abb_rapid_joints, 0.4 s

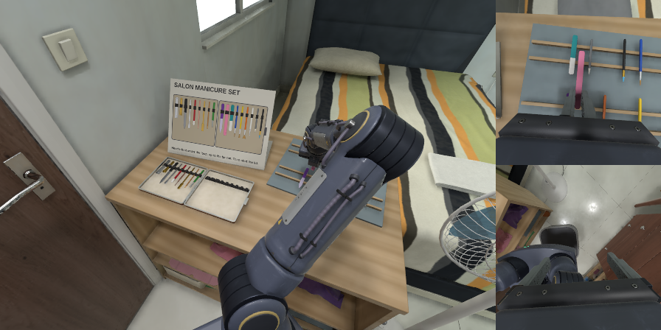R joints 24 -25 26 104 -9 98 -2, 241 -260 322, 0 0 -100, 0 -100 0, 110. L joints -8 44 -70 93 53 33 -38, 474 555 59, 33 29 -90, 66 -75 0, 11. Torso joints 443. Base. Head 67 44. Camera 4 76 660, 28 66 -70, 92 -39 0
T_ROB_R: MoveAbsJ [24.5,-24.8,26.3,104.3,-9.4,98.1,-1.6], vmax, fine, tool0;
T_ROB_R: g_MoveTo 110.0;
T_ROB_L: MoveAbsJ [-8.1,43.6,-70.0,92.5,52.8,33.2,-38.0], vmax, fine, tool0;
T_ROB_L: g_MoveTo 11.2;
Set_torso [442.6];
Set_base [0.0,0.0,0.0];
Set_head [67.2,44.3];

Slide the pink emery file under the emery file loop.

T_ROB_R: MoveAbsJ [24.5,-24.8,26.3,104.2,-9.4,98.1,-1.6], vmax, fine, tool0;
T_ROB_L: MoveAbsJ [-7.4,30.0,-71.7,106.6,51.3,27.3,-51.1], vmax, fine, tool0;
T_ROB_L: g_MoveTo 0.0;
